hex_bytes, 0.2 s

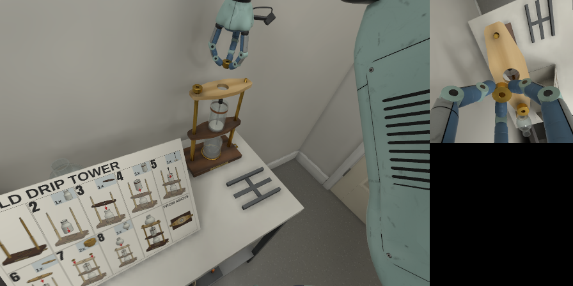R 69 266 571, -1 100 -1, -33 -1 -95, 22, tips 0 -18 146, 16 10 146, -17 10 146. Base. Camera 657, 9 72 68, 99 -13 0

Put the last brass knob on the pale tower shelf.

9B56C18587FB7FE62AF28800800800800800800800800800800800800
